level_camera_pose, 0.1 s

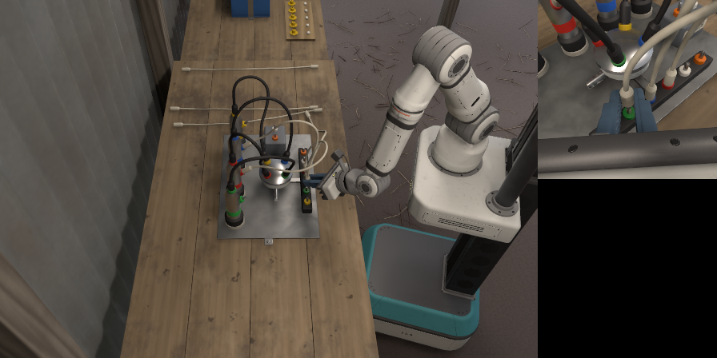R 123 1117 905, -68 56 47, 57 -1 82, 14. Base. Camera 2057, 0 77 63, 100 0 0
R531779476432556547557499582014 B500500500

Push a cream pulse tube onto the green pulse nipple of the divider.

R531781476432556547556500583000
